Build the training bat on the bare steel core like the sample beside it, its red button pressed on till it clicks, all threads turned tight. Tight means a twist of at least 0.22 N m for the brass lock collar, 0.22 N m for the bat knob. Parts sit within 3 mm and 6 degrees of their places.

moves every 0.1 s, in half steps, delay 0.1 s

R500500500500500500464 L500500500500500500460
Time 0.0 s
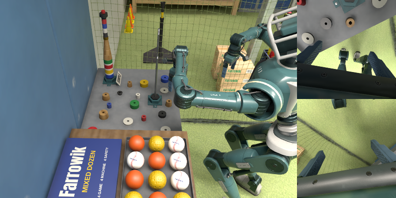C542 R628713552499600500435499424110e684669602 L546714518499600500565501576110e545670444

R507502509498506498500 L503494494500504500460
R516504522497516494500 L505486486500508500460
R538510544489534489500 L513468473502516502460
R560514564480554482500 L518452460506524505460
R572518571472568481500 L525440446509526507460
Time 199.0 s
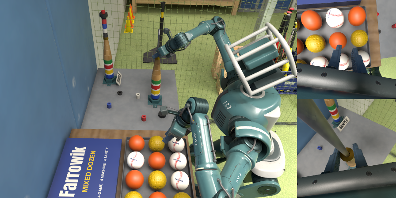C542 R516678538448570549569500572030e597644564 L523687401460591514533500594024e555672327

R502500500500514500500
R502500500500514500500
R502500500500516500500
R500500500500498500500
hold
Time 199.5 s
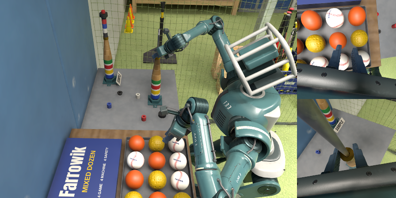C542 R516678538455570555578500563030e594642561 L523687401460591514533500594024e555672327

hold
hold
hold
hold
R500500500500510498500
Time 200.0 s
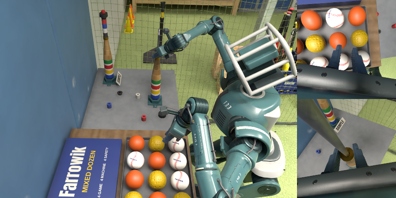C542 R516678538453570554576501565030e595643562 L523687401460591514533500594024e555672327

R502500500500522498500
R502500500500528498500
R504500500500530498500
R504500502500532500500
R504500502500532500500
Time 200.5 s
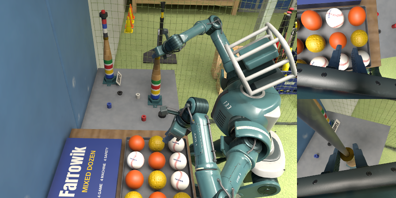C542 R517678538463571560585500553030e591641558 L523687401460591514533500594024e555672327

R504500500500526500500e482482474
R502500500500518500500
hold
hold
hold
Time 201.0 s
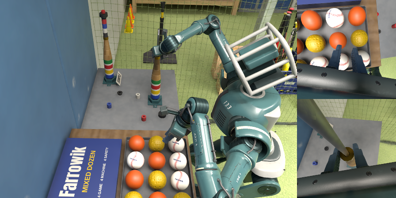C542 R517678538473571565593500538030e587638554 L523687401460591514533500594024e555671327

R500500500502504498513
hold
R500500500500502500500
hold
hold
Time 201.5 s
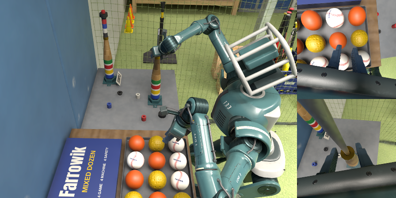C542 R517678538475571566593500536043e586638553 L523687401460591514533500594024e555671327

hold
R505500484
R509502469500496500500e497488488
R511508449500486500500e497488486
R510516437500476500500e495492487
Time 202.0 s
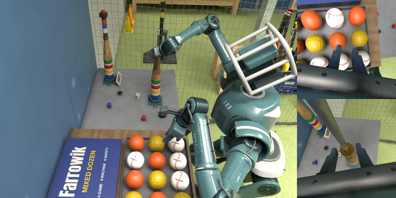C542 R518678537474571566593500536043e586637552 L523687401460591514533500594024e555671327

R506524432500468500500e495498491
R504528436500464500500
R500530442500462500500
R497530447500462500500
R497530451500462498500
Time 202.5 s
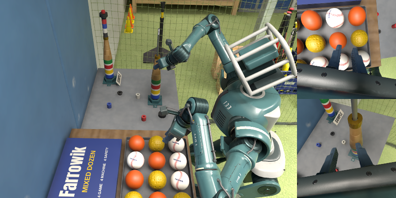C542 R520683521458570558581500559043e585636551 L523687401460591514533500594024e554672327

R496532453500462498500
R494532455498462500500
R494532457498462500500
R494532459500462500500
R492532459500460500500e499514512
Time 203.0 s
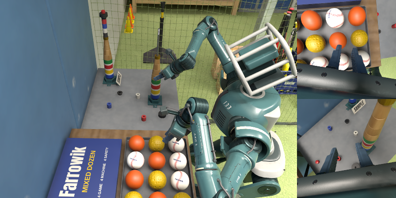C542 R518692507440571538553500585043e583640553 L523687401460591514533500594024e554672327

R492534461500462500500
R493534463500462500500
R491534463498462500500
R491534463498462500500
R491536463500462500500
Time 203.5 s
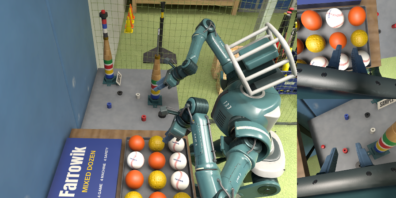C542 R517700497431571518524499597043e582645556 L523687401460591514533500594024e555672327

R494538461500460500500e495524512
R494538461500460500500
R491538463500462500500
R491538465500462500500
R491540465498462500500
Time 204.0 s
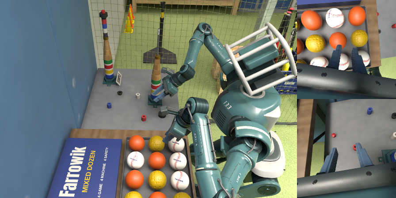C542 R514711486430571490486499599043e580652559 L523687401460591514533500594024e555671327

R491542463498462500500
R491544463500462500500e486520499
R492546461500460500500
R492548461500460500500
R490554461500462500500
